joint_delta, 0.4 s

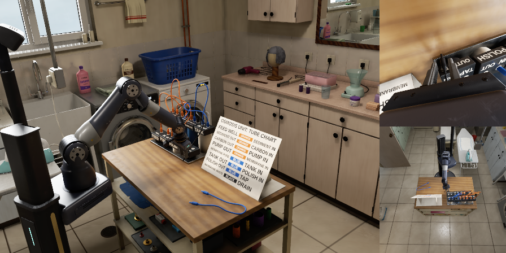R joints 29 57 74 25 38 -28, 595 -225 61, 34 11 -93, 29 93 22, 28. Torso joints 531. Base. Camera -859 -1200 935, 78 50 -37, 51 -86 -6

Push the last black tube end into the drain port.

R494523480501495504500
